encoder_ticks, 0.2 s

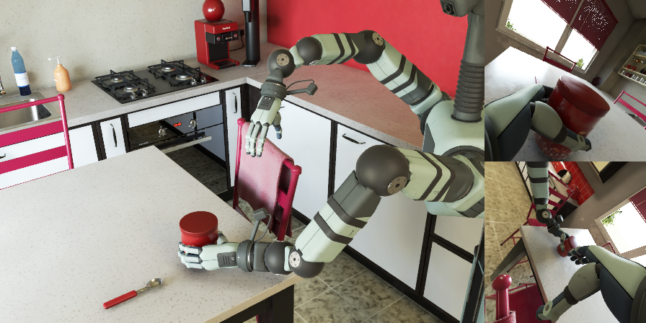R joints 135 -1 64 62 34 -48 -62, 521 118 1251, -1 1 -100, 34 94 1, 81, tips 13 -17 100, 18 95 101, 3 96 102, -11 96 99. L joints 129 36 -11 95 -48 32 31, 648 340 1115, 70 -69 -17, -71 -71 0, 75, tips 12 9 103, 17 -79 105, 3 -78 106, -11 -80 103. Torso joints 789. Camera 355 1178 1758, 19 -87 -46, -98 -19 -4
3580,2032,2775,2752,2436,1500,1337,81,13,-17,100,18,95,101,3,96,102,-11,96,99,3513,2458,1928,3124,1505,2409,2396,75,12,9,103,17,-79,105,3,-78,106,-11,-80,103,789

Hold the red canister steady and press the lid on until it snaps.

3580,2032,2776,2754,2436,1501,1338,81,13,-17,99,18,95,101,3,96,102,-11,96,99,3487,2462,1935,3108,1498,2416,2395,60,13,-5,105,17,-66,106,3,-72,106,-10,-76,103,789
